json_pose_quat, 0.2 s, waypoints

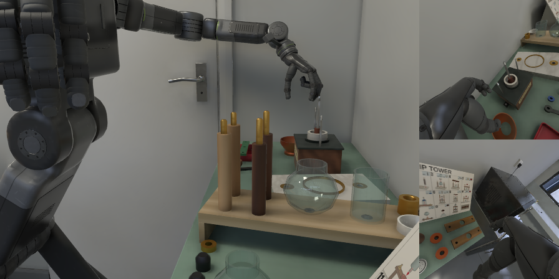R 287 -499 349, 0 0 -100, 50 -87 0, 96, tips 15 -12 123, 21 106 124, 4 106 125, -13 107 122, -28 104 102. L 545 407 203, -8 -16 -98, -89 46 0, 64, tips 15 -9 125, 24 -88 126, 6 -88 125, -10 -40 66, -21 -39 59. Base. Camera 440 -759 377, -15 95 -26, 99 15 -3
{"right": {"position": [0.287, -0.499, 0.349], "rotation": [0.001, -0.966, -0.260, 0.001], "gripper": 0.096, "thumb": [0.015, -0.012, 0.123], "index": [0.021, 0.106, 0.124], "middle": [0.004, 0.106, 0.125], "ring": [-0.013, 0.107, 0.122], "little": [-0.028, 0.104, 0.102]}, "left": {"position": [0.545, 0.407, 0.203], "rotation": [0.076, 0.518, -0.851, 0.049], "gripper": 0.064, "thumb": [0.015, -0.009, 0.125], "index": [0.024, -0.088, 0.126], "middle": [0.006, -0.088, 0.125], "ring": [-0.010, -0.040, 0.066], "little": [-0.021, -0.039, 0.059]}, "base": [0.000, 0.000, 0.000]}

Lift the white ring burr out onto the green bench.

{"right": {"rotation": [-0.001, -0.966, -0.260, -0.001]}, "left": {"position": [0.564, 0.354, 0.228], "rotation": [0.088, 0.511, -0.853, 0.055], "gripper": 0.063, "thumb": [0.015, -0.007, 0.125], "index": [0.024, -0.086, 0.126], "middle": [0.006, -0.086, 0.125], "ring": [-0.010, -0.040, 0.065], "little": [-0.021, -0.039, 0.060]}}
